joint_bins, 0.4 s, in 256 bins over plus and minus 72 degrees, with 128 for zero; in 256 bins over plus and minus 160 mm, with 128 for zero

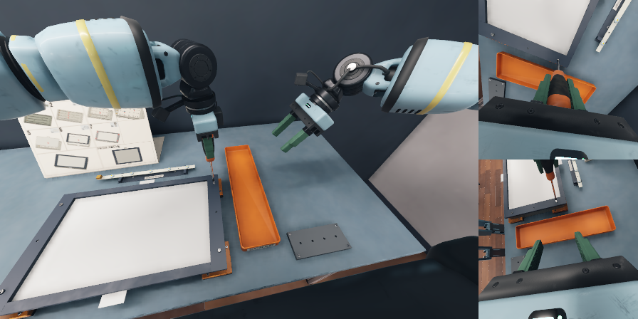R joints 141 53 -117 97 -40 60 118, 516 -195 214, 1 64 -76, 100 0 1, 62. L joints 136 9 -105 79 113 -84 163, 523 10 203, 0 -1 -100, 99 14 0, 29. Torso joints 430. Base. Head -10 45. Camera 182 -15 492, 70 -13 -70, -18 -98 0

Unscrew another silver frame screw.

128 128 128 128 128 128 128 145 127 144 135 146 123 123 59 0 128 128 128 128 128 128
